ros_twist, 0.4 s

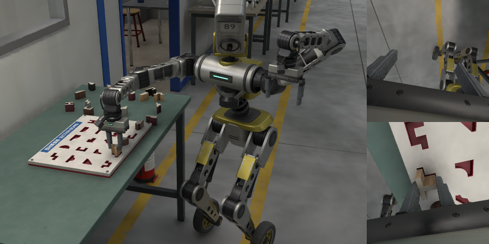R 612 -168 57, 0 0 -100, 35 -94 0, 31. L 302 385 294, 0 0 -100, 0 -100 0, 110. Base. Camera 1714 1011 907, -72 -55 -42, -60 80 -1

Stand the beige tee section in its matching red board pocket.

right_twist: {linear: {x: -0.001, y: 0.001, z: -0.034}, angular: {x: 0.00, y: 0.00, z: 0.00}}
right_gripper: {position: 0.000}
left_twist: {linear: {x: 0.000, y: 0.000, z: 0.000}, angular: {x: 0.00, y: 0.00, z: 0.00}}
left_gripper: {position: 0.110}
cmd_vel: {linear: {x: 0.000, y: 0.000}, angular: {z: 0.000}}
